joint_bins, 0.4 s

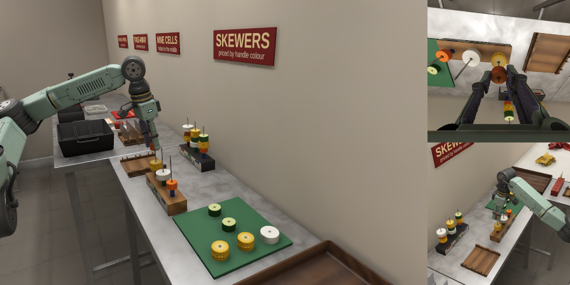R joints -86 100 68 101 79 100 159, 656 267 167, 18 1 -98, -3 100 0, 30. Torso joints 586. Camera 359 -573 489, 50 79 -35, 84 -54 0

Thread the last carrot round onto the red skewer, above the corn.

124 117 139 139 139 119 126 46 128
